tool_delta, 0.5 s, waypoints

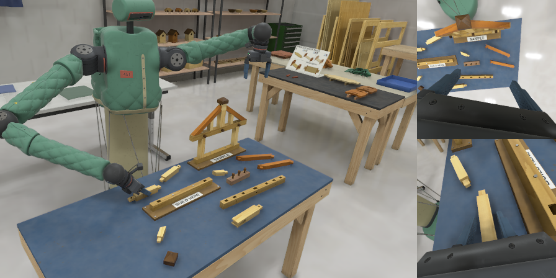R -225 881 1219, 51 71 49, 69 0 -72, 44. L 270 398 1577, 0 100 0, 92 0 40, 110. Base. Camera 1651, 3 44 90, 100 -8 0

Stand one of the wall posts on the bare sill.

R496500511500500500500 L500500500500500500500 B500501500
